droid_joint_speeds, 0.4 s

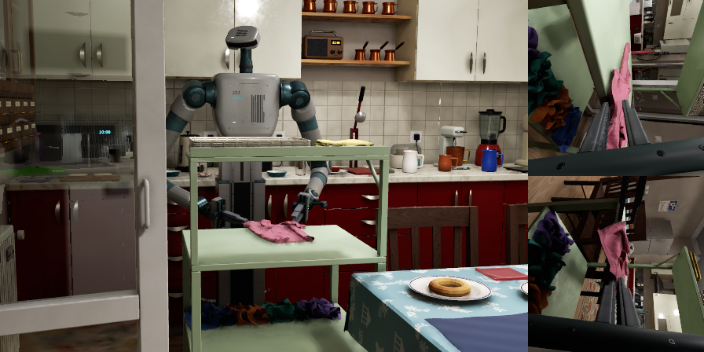R joints -19 33 -40 108 -154 -9 -95, 386 -64 815, 72 67 -16, 21 0 98, 4. L joints -30 25 -20 112 -35 4 142, 404 145 821, 84 -49 -21, 24 0 97, 24. Torso joints 834. Base. Camera 2793 -467 1301, -97 20 -12, 20 98 1

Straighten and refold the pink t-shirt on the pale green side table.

[0.00, 0.00, 0.00, 0.00, 0.00, 0.00, 0.00, 1.00, -0.16, 0.10, 0.05, 0.11, 0.06, 0.01, 0.01, 0.81, 0.000, 0.000, 0.000, 0.000]
